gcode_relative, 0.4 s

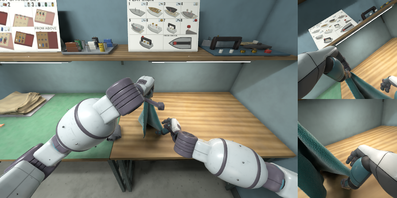R 674 -79 835, 41 57 -71, 81 -58 0, 62, tips 21 17 153, 30 99 154, 6 99 155. L 675 -1 1077, 46 -10 -88, -86 19 -47, 0, tips 21 -47 154, 29 -68 156, 5 -67 155. Base. Head 0 37. Camera 224 0 1402, 80 0 -60, 0 -100 0

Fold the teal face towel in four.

T1 G91 G1 X-1.1 Y0.0 Z4.1 A0.0 B0.0 C0.0 S46.0
T1 M100 (thumb) 0.1 3.2 0.1
T1 M100 (index) 0.0 -3.8 0.1
T1 M100 (middle) 0.0 -3.8 0.0
T2 G91 G1 X0.0 Y0.0 Z0.0 A0.0 B0.0 C0.0 S0.0
